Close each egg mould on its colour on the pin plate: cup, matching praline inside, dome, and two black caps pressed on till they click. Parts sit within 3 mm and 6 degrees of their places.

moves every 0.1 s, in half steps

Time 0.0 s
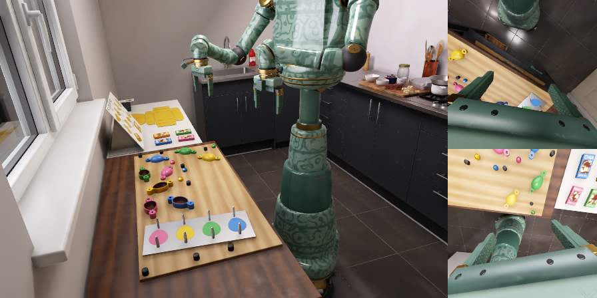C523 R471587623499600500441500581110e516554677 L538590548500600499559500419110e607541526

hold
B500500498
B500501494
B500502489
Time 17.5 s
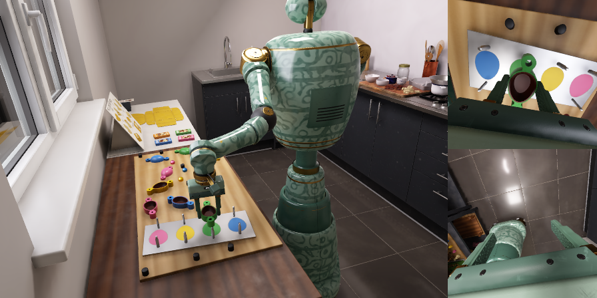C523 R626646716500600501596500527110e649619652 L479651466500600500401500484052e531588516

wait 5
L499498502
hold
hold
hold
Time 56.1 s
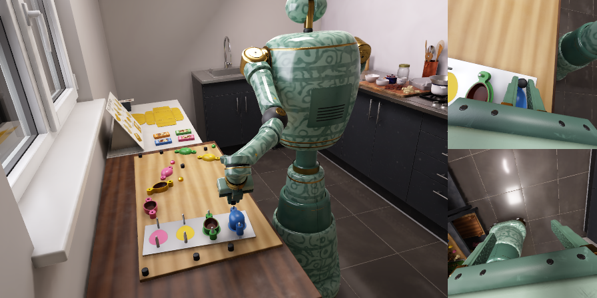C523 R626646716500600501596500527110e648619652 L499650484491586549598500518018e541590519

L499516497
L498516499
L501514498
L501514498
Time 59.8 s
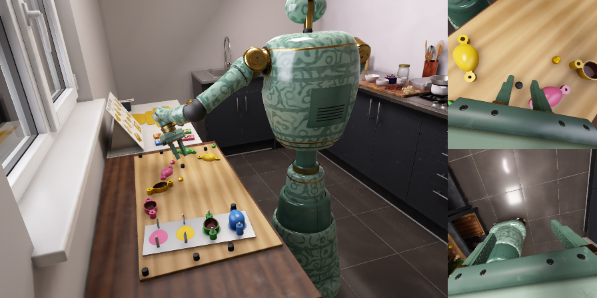C523 R626646717500600501596500527110e649620652 L441653588536586465432499427034e467587553

hold
hold
L500500500500500500500
hold
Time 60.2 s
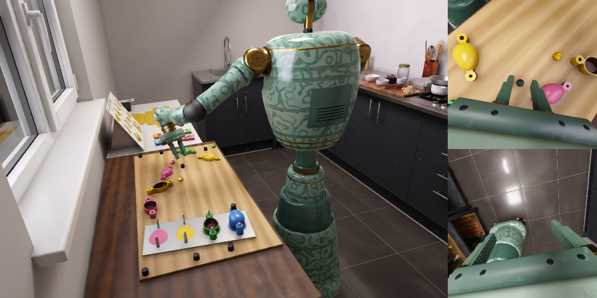C523 R626646716500600501596500527110e649620652 L441653589535587465430499428034e467588554

hold
L501512498
L501526498499500497500
L503534499
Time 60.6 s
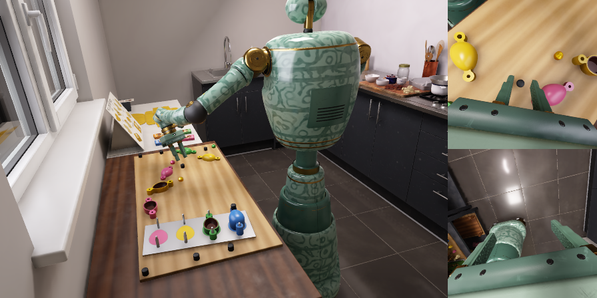C523 R626646716500600501596500527110e649620652 L441656588536587465430500428034e468590555

L503538499
L500532500
L500524500e514524511
L500514500
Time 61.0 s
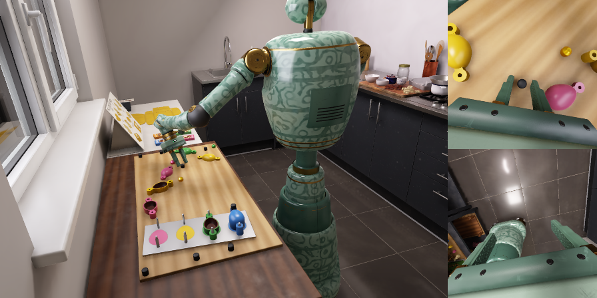C523 R626646716500600501596500527110e649620652 L441663589536586465431500428034e470595558

L501506498
hold
L500500500
hold
L500500500500500500473
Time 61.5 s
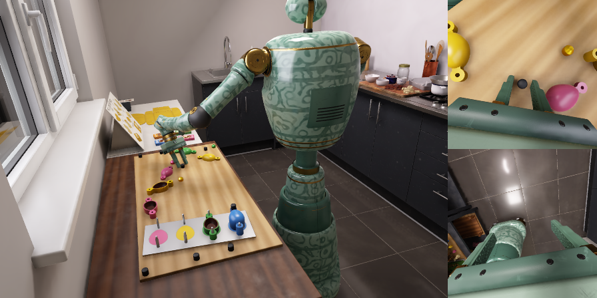C523 R626646716500600501596500527110e649620652 L441664588536586465430500428034e471596559

hold
hold
hold
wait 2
L502480501502500501500
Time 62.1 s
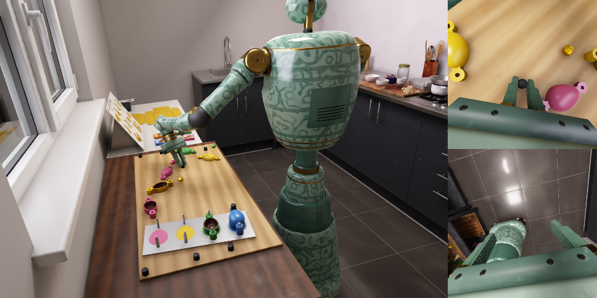C523 R626646716500600501596500527110e649620652 L441664588536586465430500428018e471596559

L502456497
L510428478
L521414456500502500500e495436433
L538438425499506497500e527458417
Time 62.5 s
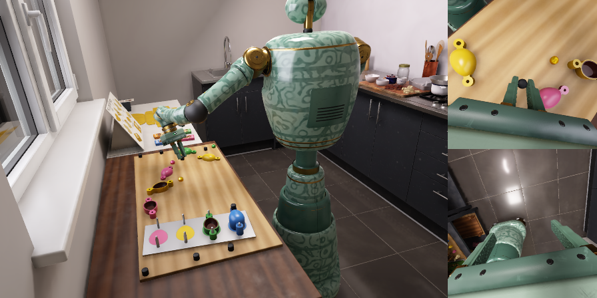C523 R626646716500600501596500527110e648619652 L443650584534588466430500429018e469586548

L552472393499508497500e558484409
L557490377498510499500e585498404
L559496374498510499500e600506414
L560498372498510499500e610510428
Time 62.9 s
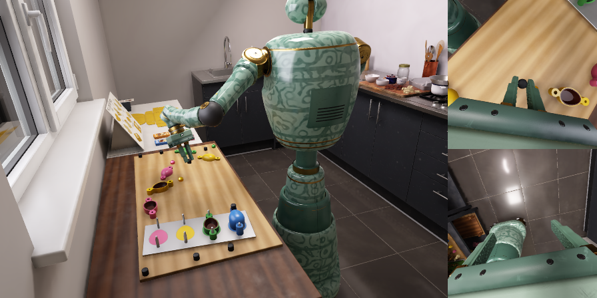C523 R626646716500600501596500527110e649620652 L455646559532587464425500434018e487585528

L560500372498510499500e621512440
L562500373498510499500e629520457
L562500373498510499500e634530476
L559500374497510501500e633540499
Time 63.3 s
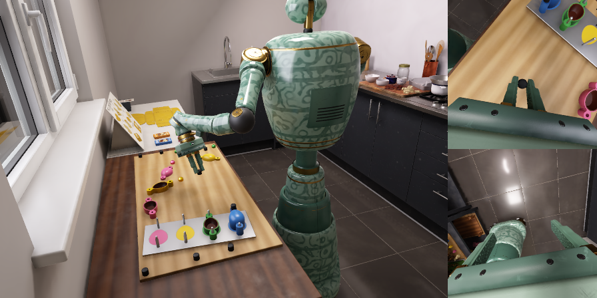C523 R626646716500600501596500527110e648620652 L469646532530588462420501440018e516589518

L561500375497510501500e628548522
L563502374498510499500
L564502373497510498500
L564502373497512498500
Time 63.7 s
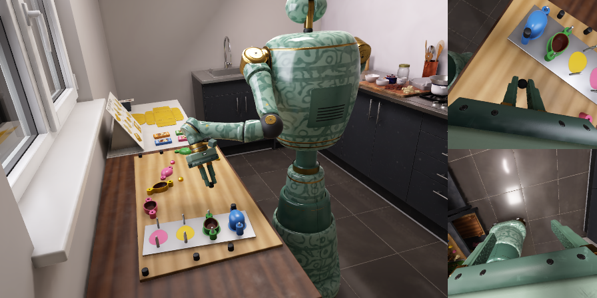C523 R626646716500600501596500527110e648619652 L480646508527588460416500445018e540597523

L564502373498512499500e566486504
L562500373497510501500e553494510
L563500374497510501500e538502515
L562508381498510499500e526502512
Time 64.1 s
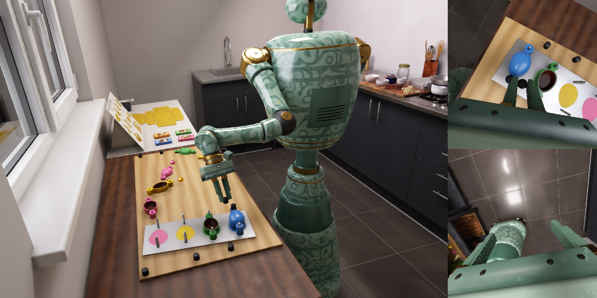C523 R626646716500600501596500527110e648620652 L493646480524587457412500452018e551595525

L555514391498510499500e511500505
L539514423498508499500e506496499
L524514458e504496498
L513508483
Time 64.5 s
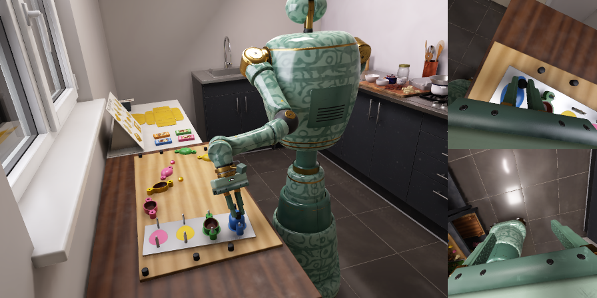C523 R626646716500600501596500527110e648620652 L504649460521587455410500457018e552594525

hold
hold
hold
L500502500
L500502500
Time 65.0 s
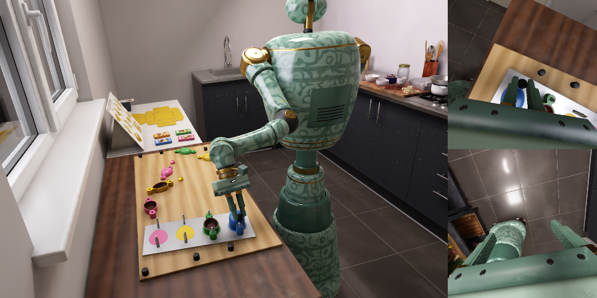C523 R626646716500600501596500527110e649620652 L504649459521587455410500457018e552594525

L498506499
L497510498
L498512499
L500512500
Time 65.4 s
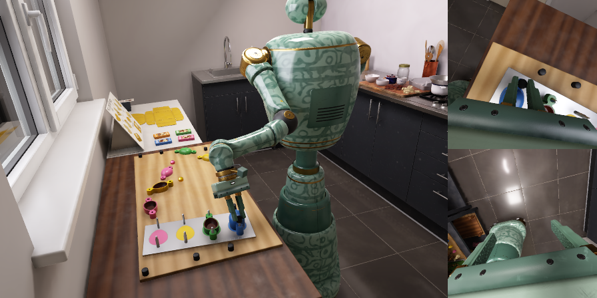C523 R626646716500600501596500527110e649620652 L504651459522587455410500457018e551595525

L500512500
L500512500
L500514500
L500514500
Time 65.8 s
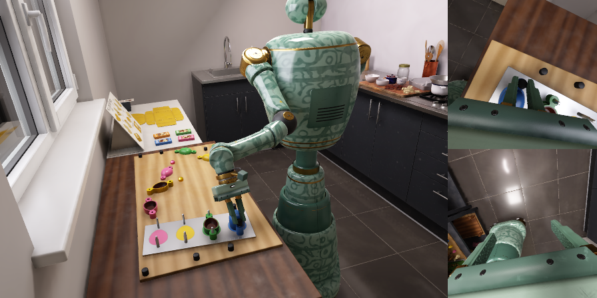C523 R626646716500600501596500527110e649620652 L504654459522587455410500457018e550596525

L500516500
L500522500
L500526500
L500530500503500502500
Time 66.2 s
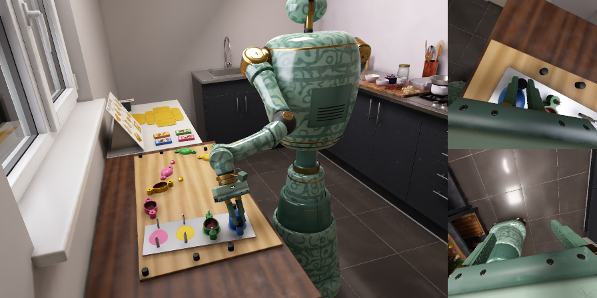C523 R627646717500600500596500527110e648620652 L504655459522586454410500457018e550596525

hold
hold
L500526500504500500500
hold
L500524500
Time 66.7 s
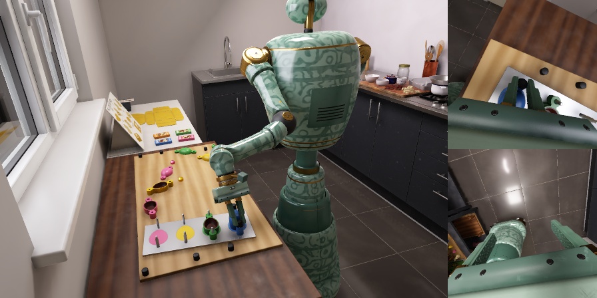C523 R627646717500600500596500527110e648620652 L504656459521586453409500458018e550596525

L500514500
L502504501504500500510
L502502501504500500508
hold
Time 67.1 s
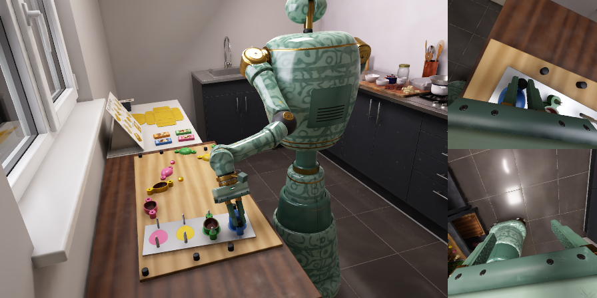C523 R626646716500600501596500527110e649620652 L504656459521587455409500458018e550596525

hold
hold
L500500500
L499496502
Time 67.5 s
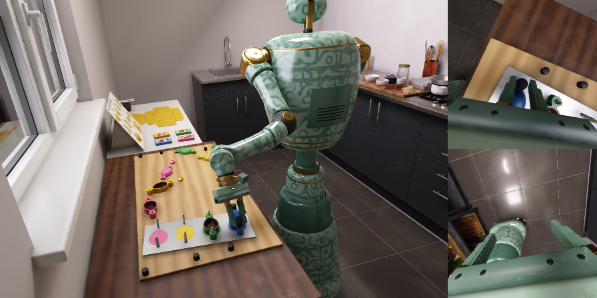C523 R626646716500600501596500527110e649620652 L504656459521587455409500458026e550596525

L495482504500498500500
L488468511502492501508
L462468537507476504500e465512499
L434476567512458508510e433528505
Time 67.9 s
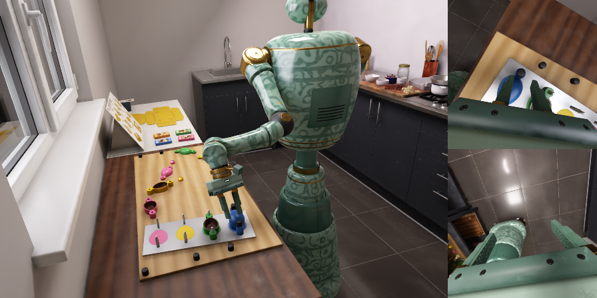C523 R627646716500600501596500527110e648620652 L498650465524589461416500446043e548596525

L413488589513444509500e408536510
L401498603514436511510e396540519
L396500607514434516500e401532522
L395500606513434517510e423498498
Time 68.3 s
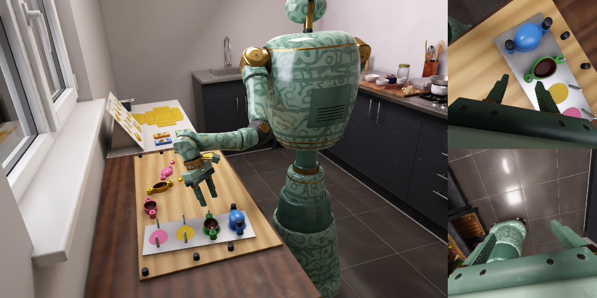C523 R626646716500600501596500527110e648620652 L479649484528594481445500417053e527604528

L395500606510432518500e443470478
L399500606507432519505
L399502606506432520500
L395502609503432521500e444510524
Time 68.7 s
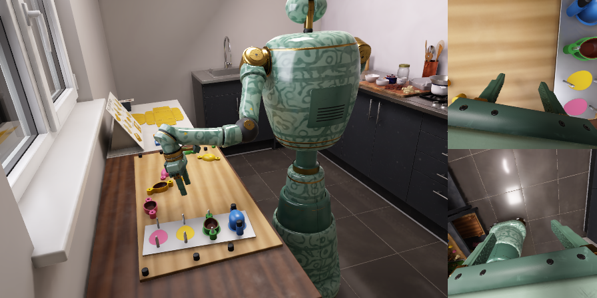C523 R626646716500600501596500527110e648620652 L453649510518598499499499400068e515601527

Re506498502 L395502609500434522500e442518535
L398504608499436521500e445522541
L401516603494436520500e446526551
L409526594494442517500e449526558
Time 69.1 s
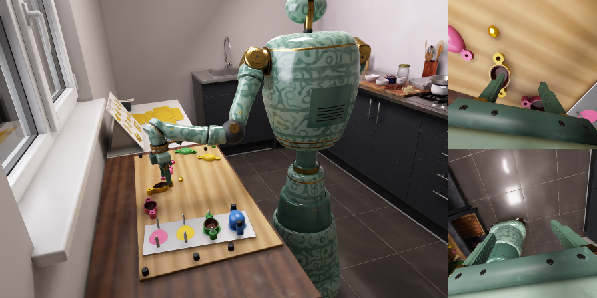C523 R626646716500600501596500527110e649619652 L433650530505600502542499409068e503605536

L436524566494460513500
L465518537497478508500
L486510515500490504500
hold
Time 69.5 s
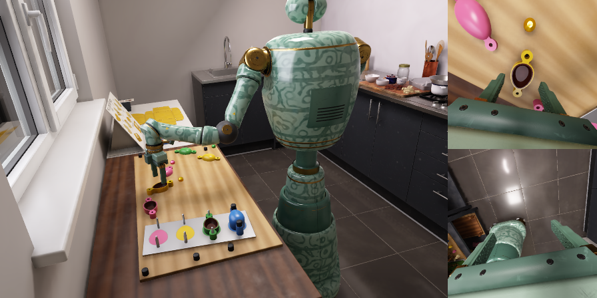C523 R626646716500600501596500527110e649619652 L424654540498600499560500420068e497608542

hold
hold
L502512501501500498500
L502526501502500497500
L499534502
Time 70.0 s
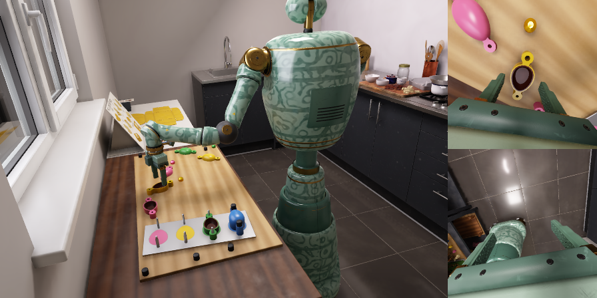C523 R626646716500600501596500527110e649619652 L424657540500600500560500420068e497608543

L500536500
L503532499
L502524501
L500514500
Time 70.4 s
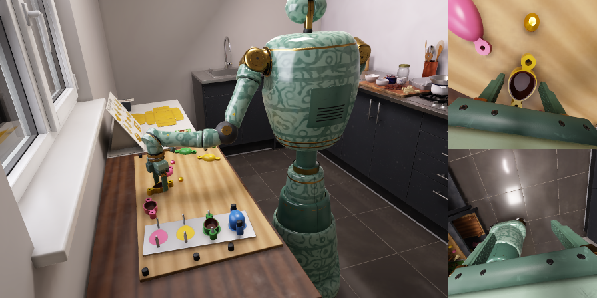C523 R626646716500600501596500527110e649619652 L424664540500600500560500420068e497609544

hold
L500500500
L500500500500500500480
hold
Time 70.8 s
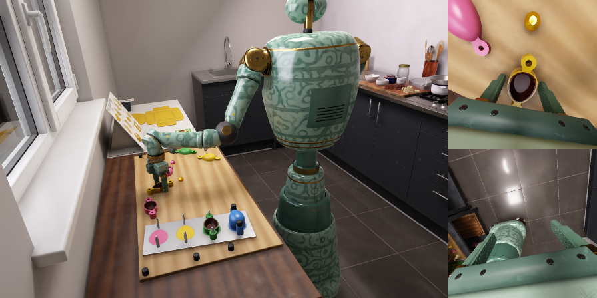C523 R626646716500600501596500527110e649619652 L424665540500600500560500420066e497609545

hold
hold
L500500500500500500496
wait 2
L500480500
L503456499
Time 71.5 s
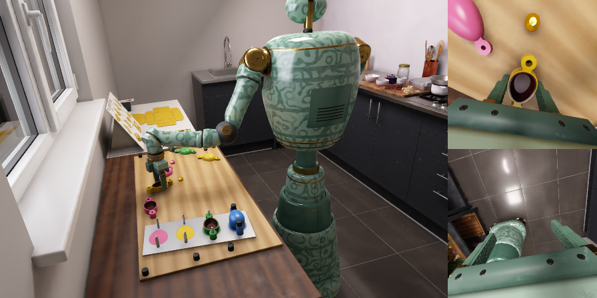C523 R626646716500600501596500527110e649619652 L424662540500600500560500420052e497609544

L506428494500514500500
L510414488501532498500
L518436479501558498500e507482474
L524472470499582497500e518492479
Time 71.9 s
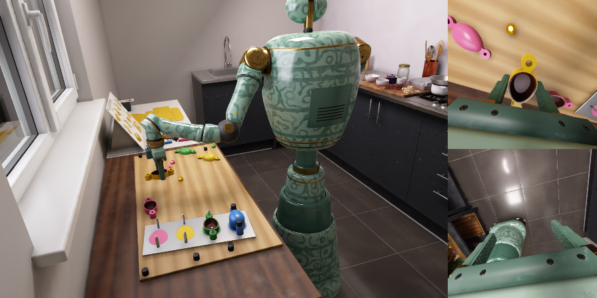C523 R626646716500600501596500527110e649619652 L427648537500600500530500405052e498605539

L529492466498594499500e526496478
L530498464500596500500e530496479
L530498464501596498500e529496481
L530500464501596498500e528498482
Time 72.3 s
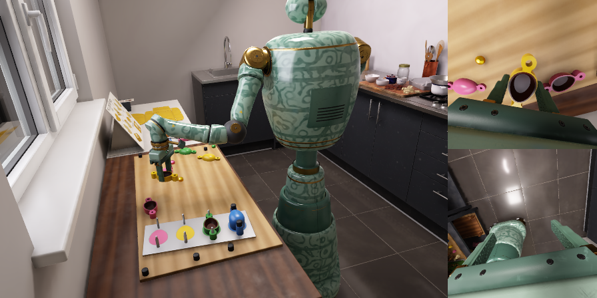C523 R626646716500600501596500527110e649619652 L434648529500600500458500409052e504605534

L530500464500596500500e529498485
L530498464500596500500e529498488
L529498466498594499500e526498488
L527500469498584499500e524498489
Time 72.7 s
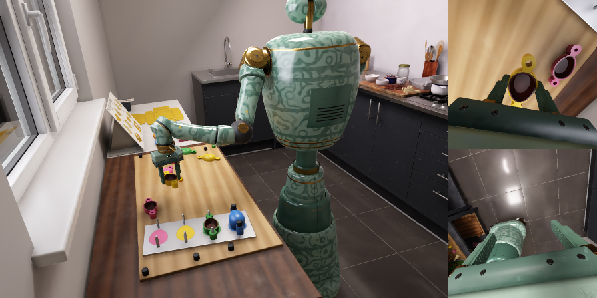C523 R626646716500600501596500527110e649619652 L440648522500600500408500460052e511604531

L517500480500558500500
L509500489500532500500
L505500496500514500500
L501498498500504500500
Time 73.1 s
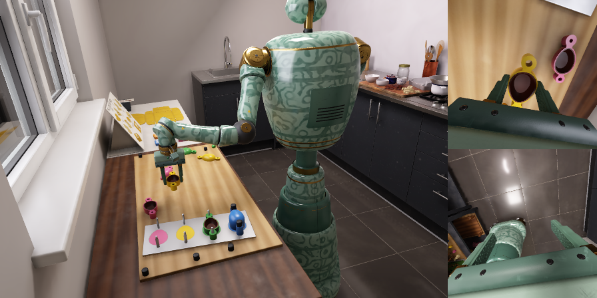C523 R626646716500600501596500527110e649619652 L442648520500600500402500481052e513604530

L500498500
hold
B499500500
B493500500
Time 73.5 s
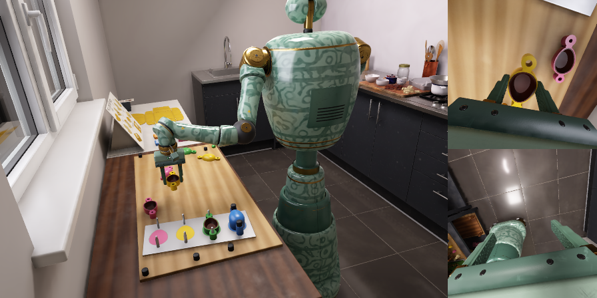C523 R626646716500600501596500527110e649619652 L442648519500600499402500481052e513604530

B481500500
B468500500
B457499500
B448499500
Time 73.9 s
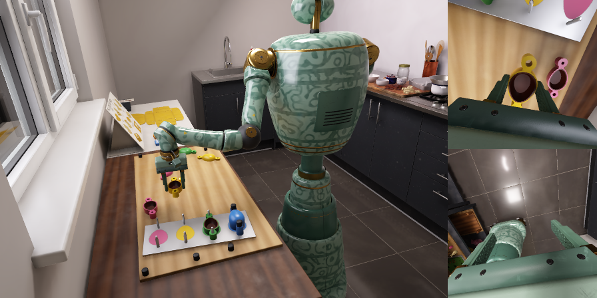C523 R631646701500600501596500527110e653619640 L447648504500600499402500481052e517604518

B442500499
B440500499
L498500499500502500500 B441499500
B445499500
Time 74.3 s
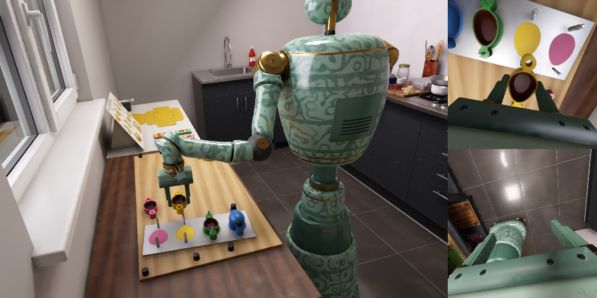C523 R638646675500600501596500527110e660619615 L454648479500600500402500482052e524604492

L501498503500500500500 B451500500
B460500500
B472500500
B485500500
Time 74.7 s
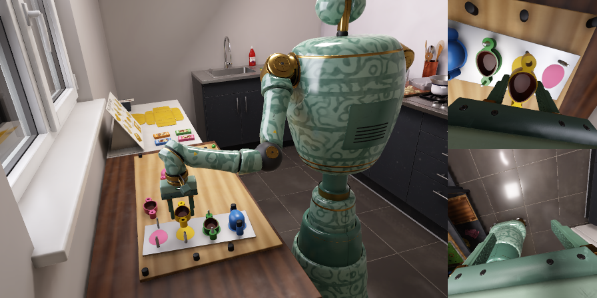C523 R643646660500600501596500527110e665620597 L458648463500600500402500482052e529604475

hold
hold
hold
hold
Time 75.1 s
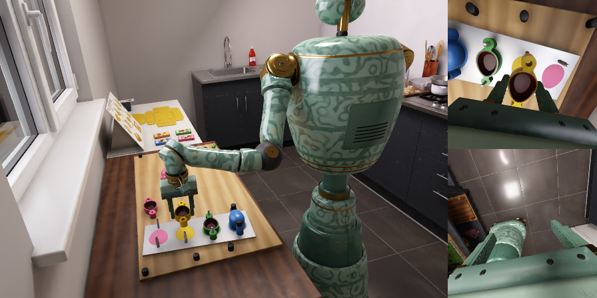C523 R643646660500600501596500527110e666619596 L458648464500600500402500482052e529604474

hold
L500512496
L500524493500502500500
L502522494
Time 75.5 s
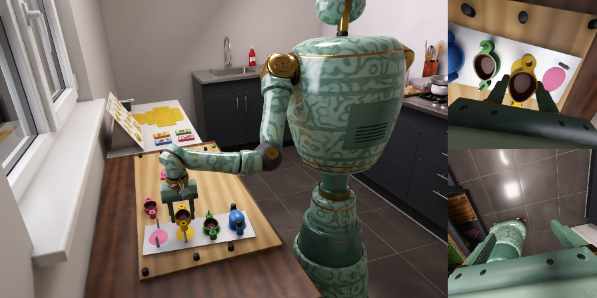C523 R643646660500600501596500527110e666619596 L458651463500600500402500483052e529605475

L502514497
L501510498
L500510500
L500514500
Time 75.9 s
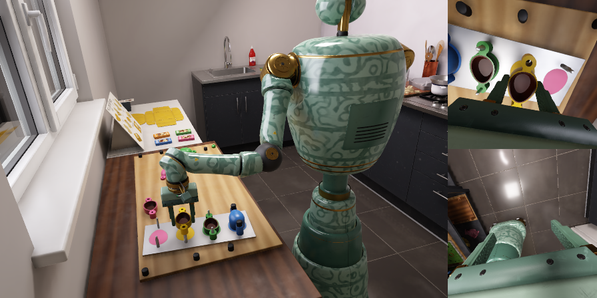C523 R643646660500600501596500527110e666619596 L458653462500600500401500483052e529606476

L503518499
L501522498
L501526498
L501530498
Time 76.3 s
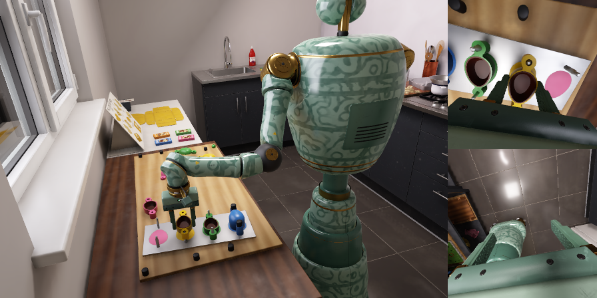C523 R643646660500600501596500527110e666619596 L458658463500600500401500483052e529607477

L501536498
L502526497
L502514497
hold
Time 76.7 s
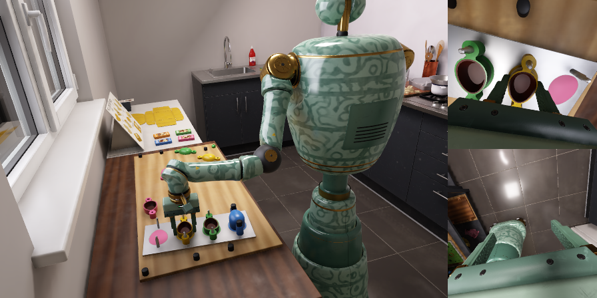C523 R643646660500600501596500527110e666619596 L458663463500600500401500483052e529608479

hold
hold
L501500498500500500510e498504506
L501496498
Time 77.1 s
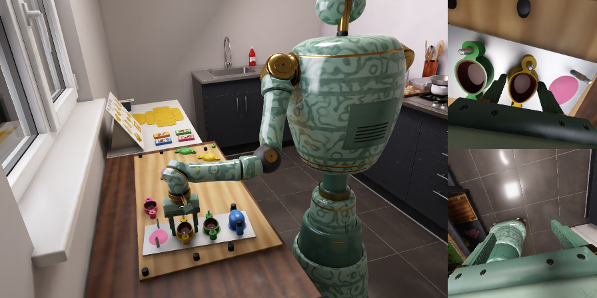C523 R643646660500600501596500527110e665619596 L459663462500600500402500483062e529608479

L501478498
L499458502498500499500
L497436512
L494426532496496500493
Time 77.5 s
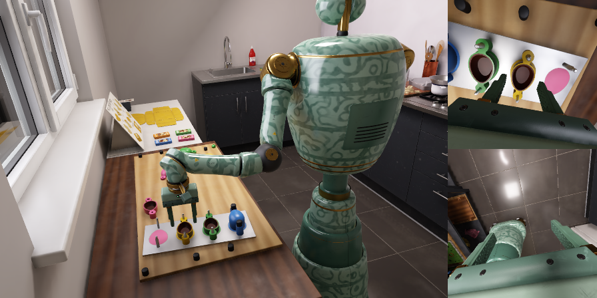C523 R643646660500600501596500527110e665619596 L458655463500600499402500483062e529606477

L489450569489492498500e485494498
L485482606484488495494e470504514
L479496626481486493500e452502519
L476498634480486494493e430476505
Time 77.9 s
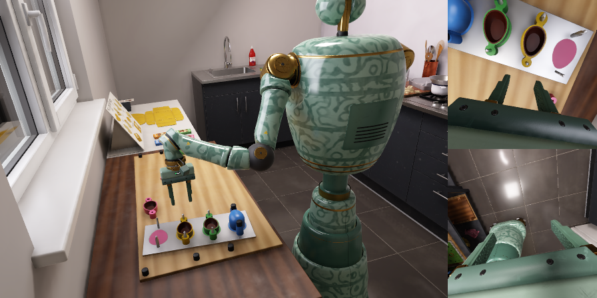C523 R643646660500600501596500527110e666619596 L454648488504599486404500473041e523606478

L479500638480484494500e410458504
L481502637481484493495e386440515
L481502637482486491500
L481502637482484491500
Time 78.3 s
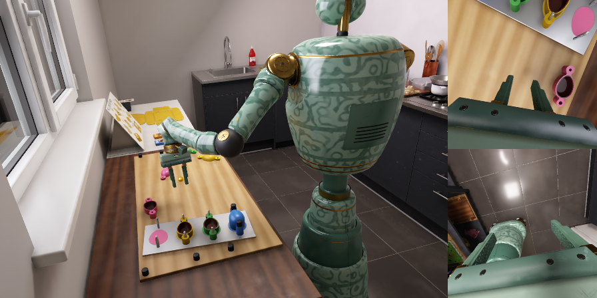C523 R643646660500600501596500527110e666619596 L449648518512595471407500463037e500594482

L481502635482484491500
L482500626484486492500e404460617
L482504610485488493500e436482618
L485510595490488494500e461494613
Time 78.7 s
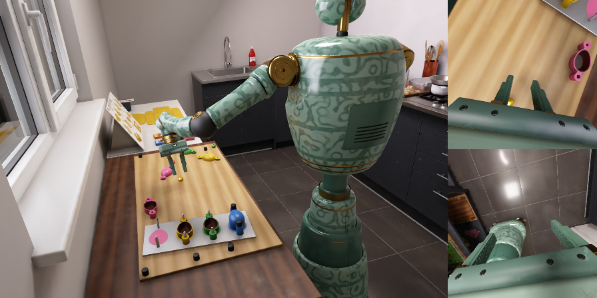C523 R643646660500600501596500527110e666620596 L445649544521589460412500453037e479586506

L485514583492490495500e481506609
L486512562492492497500
L492512542
L498508522500498500500
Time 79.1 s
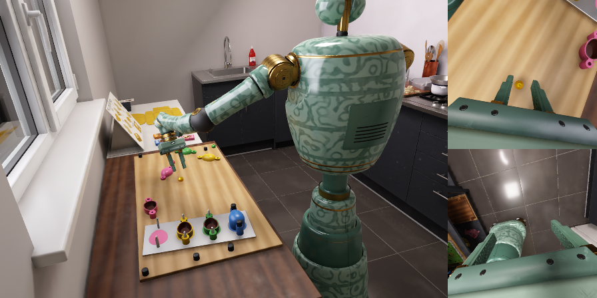C523 R643646660500600501596500527110e666620596 L443652556526586457414500449037e477588526

hold
hold
hold
L499512502
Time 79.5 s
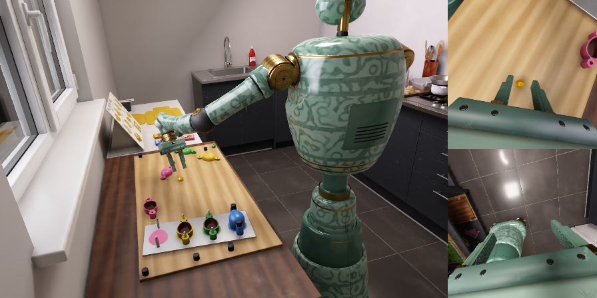C523 R643646660500600501596500527110e666620596 L443653556526587457414500448037e477589527

L499526502
L501534503
L499536502
L500532500
